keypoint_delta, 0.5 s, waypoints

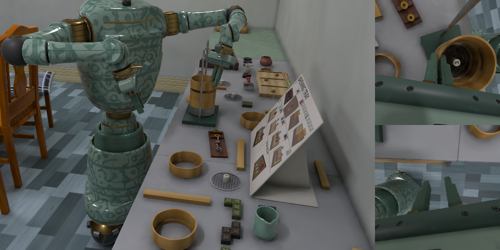R -143 468 1078, 38 92 5, 11 1 -99, 28. L 129 451 1321, -25 92 -30, -78 0 63, 4. Base. Camera 618, 2 44 90, 100 -4 0

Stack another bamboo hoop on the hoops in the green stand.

R500500500 L500513500503501498496501503 B500500500
